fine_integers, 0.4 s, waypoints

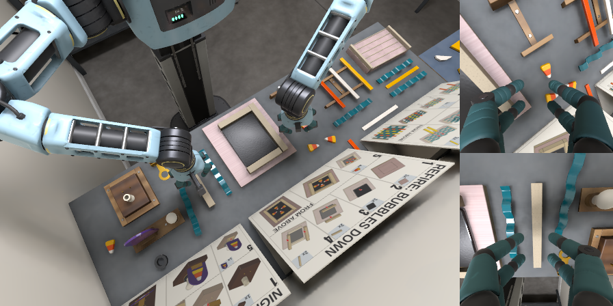R 428 -224 93, 0 0 -100, -1 -100 0, 35, tips 19 -26 131, 19 25 131, -19 26 131, -19 -26 131. L 472 135 88, 5 33 -94, 51 81 30, 35, tips 18 25 131, 19 -26 131, -19 -26 131, -19 26 131. Base. Camera 616 -210 739, -27 16 -95, 55 84 -1
42786,-22402,9309,-31390,223,-28,3481,1864,-2558,13071,1857,2543,13127,-1857,2568,13138,-1857,-2566,13107,47157,13472,8777,-8172,-29449,-5154,3505,1819,2550,13087,1857,-2575,13111,-1857,-2568,13140,-1857,2565,13138,0,0,0

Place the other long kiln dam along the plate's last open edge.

42795,-22392,9311,-31397,223,-27,3535,1864,-2491,13063,1857,2625,13122,-1857,2616,13131,-1857,-2660,13109,47827,14325,7727,-2613,-30958,-6107,3494,1818,2553,13084,1857,-2544,13105,-1857,-2574,13135,-1857,2626,13130,0,10,3
